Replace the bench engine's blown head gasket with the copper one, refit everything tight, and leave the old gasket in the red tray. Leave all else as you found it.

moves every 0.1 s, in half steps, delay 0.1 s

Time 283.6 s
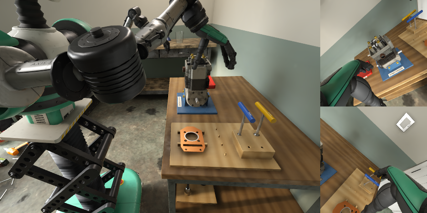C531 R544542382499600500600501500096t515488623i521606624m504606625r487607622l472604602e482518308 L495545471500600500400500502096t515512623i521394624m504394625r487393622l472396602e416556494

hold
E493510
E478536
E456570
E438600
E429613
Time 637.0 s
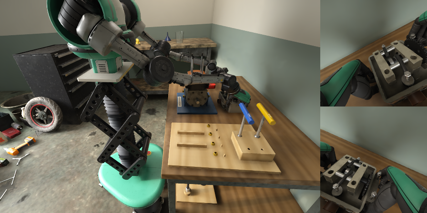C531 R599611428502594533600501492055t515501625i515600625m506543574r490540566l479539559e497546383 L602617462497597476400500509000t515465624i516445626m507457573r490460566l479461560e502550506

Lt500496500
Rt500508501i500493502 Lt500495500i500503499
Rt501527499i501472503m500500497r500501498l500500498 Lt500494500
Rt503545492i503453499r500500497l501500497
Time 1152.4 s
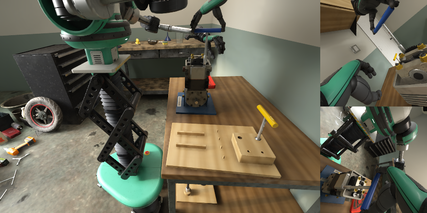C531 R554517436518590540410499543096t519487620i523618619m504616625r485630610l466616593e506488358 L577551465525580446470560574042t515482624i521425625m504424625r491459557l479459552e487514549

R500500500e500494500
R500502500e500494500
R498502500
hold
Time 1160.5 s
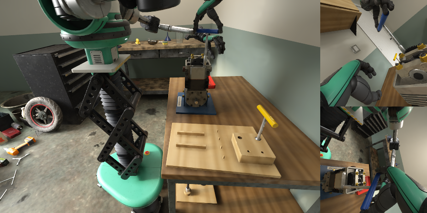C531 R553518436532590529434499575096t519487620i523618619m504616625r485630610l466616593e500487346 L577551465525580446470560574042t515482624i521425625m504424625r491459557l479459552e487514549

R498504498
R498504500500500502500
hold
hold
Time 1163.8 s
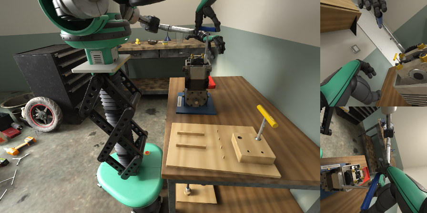C531 R553516436538590520456499590096t519487620i523618619m504616625r485630610l466616593e497484341 L577551465525580446470560574042t515482624i521425625m504424625r491459557l479459552e487514549

R498492500500470500500
R500492500498464500500e518502527
R500494502498468500500e516496525
R500496502500480500500
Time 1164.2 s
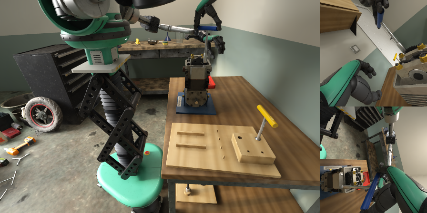C531 R553515436535590525443499582096t519487620i523618619m504616625r485630610l466616593e499485344 L577551465525580446470560574042t515482624i521425625m504424625r491459557l479459552e487514549

hold
hold
hold
R498500500500516500500
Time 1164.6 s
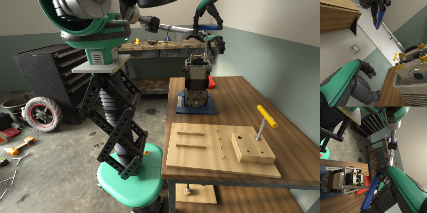C531 R553515436532590528436499577096t519487620i523618619m504616625r485630610l466616593e500485346 L577551465525580446470560574042t515482624i521425625m504424625r491459557l479459552e487514549

R498500502500532500500
R496500502500544502500
R494500502500548500500
R494502500500550500500e480472475
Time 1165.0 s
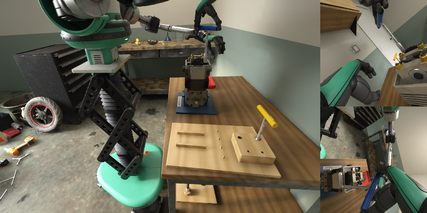C531 R553515436537591520454499589096t519487620i523618619m504616625r485630610l466616593e497483341 L577551465525580446470560574042t515482624i521425625m504424625r491459557l479459552e487514549

R494500502500550500500
R496498502502550500500
R496502504502550502500
R498500504502544502500
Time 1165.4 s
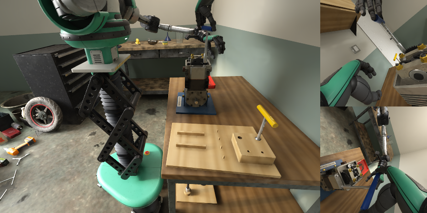C531 R552516436541591508483499599096t519487620i523618619m504616625r485630610l466616593e494479339 L577551465525580446470560574042t515482624i521425625m504424625r491459557l479459552e487514549

R498500504500536500500
R498498502500522500500
R498498500
hold
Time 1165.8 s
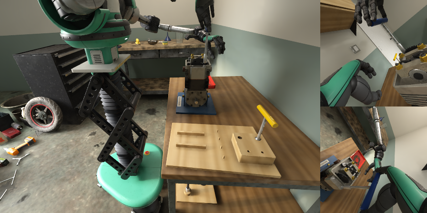C531 R552516436541591498508499600096t519487620i523618619m504616625r485630610l466616593e494475339 L577551465525580446470560574042t515482624i521425625m504424625r491459557l479459552e487514549

hold
hold
R500502500e498492500
R500504500e498492500
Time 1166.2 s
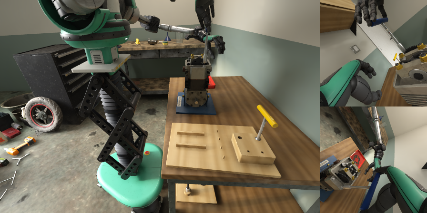C531 R552516436541591498509499600096t519487620i523618619m504616625r485630610l466616593e493474338 L577551465525580446470560574042t515482624i521425625m504424625r491459557l479459552e487514549

R500506500498500500500e500498500
R498506500
R498506498
R498506498
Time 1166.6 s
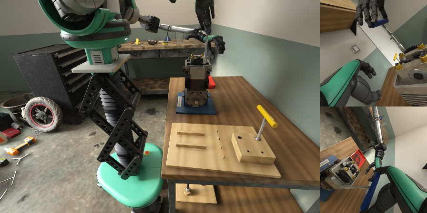C531 R552518436541591497509499600096t519487620i523618619m504616625r485630610l466616593e493474339 L577551465525580446470560574042t515482624i521425625m504424625r491459557l479459552e487514549

hold
hold
hold
hold
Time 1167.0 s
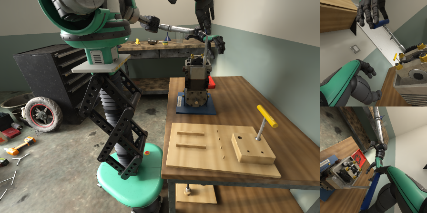C531 R552519436541591497509499600096t519487620i523618619m504616625r485630610l466616593e493474338 L577551465525580446470560574042t515482624i521425625m504424625r491459557l479459552e487514549

R500496502502500502500
R500498500
R500502500
R500504500
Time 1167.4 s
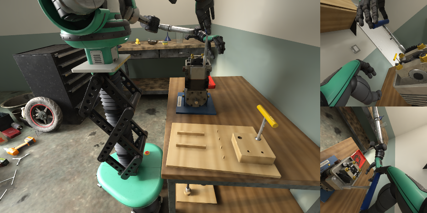C531 R552518436540592498509499600096t519487620i523618619m504616625r485630610l466616593e494475339 L577551465525580446470560574042t515482624i521425625m504424625r491459557l479459552e487514549

R498504500
hold
hold
hold
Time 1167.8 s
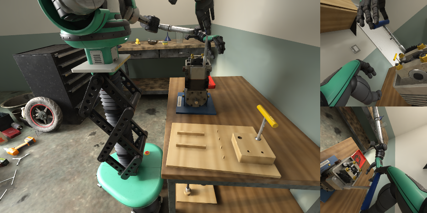C531 R552519436540591498509499600096t518487620i523618619m504616625r485630610l466616593e493475338 L577551465525580446470560574042t515482624i521425625m504424625r491459557l479459552e487514549

R502498500
R502492500
hold
hold
hold
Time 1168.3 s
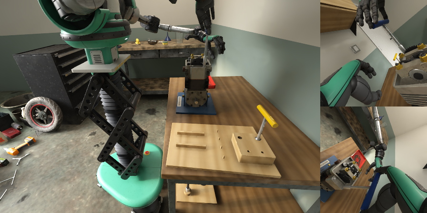C531 R552518436540592498509499600096t519487620i523618619m504616625r485630610l466616593e494475339 L577551465525580446470560574042t515482624i521425625m504424625r491459557l479459552e487514549

R498500500
hold
R500504500
R500504500
R500504500
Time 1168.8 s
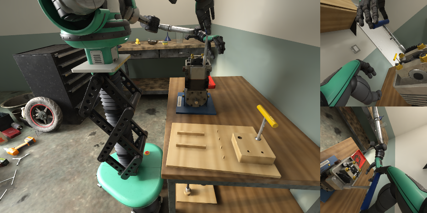C531 R552519436540592498509499600096t519487620i523618619m504616625r485630610l466616593e494475339 L577551465525580446470560574042t515482624i521425625m504424625r491459557l479459552e487514549

hold
hold
hold
R498502500
R498504500500502500500
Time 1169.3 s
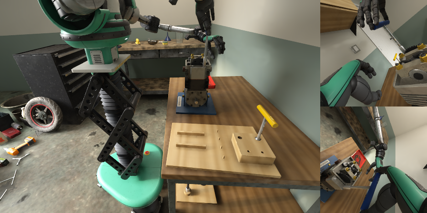C531 R552519436540592498509499600096t519487620i523618619m504616625r485630610l466616593e494475339 L577551465525580446470560574042t515482624i521425625m504424625r491459557l479459552e487514549

R500504500500514498500
R500500500500528498500
R500498502500536500500
R500498502500536500500e505476516
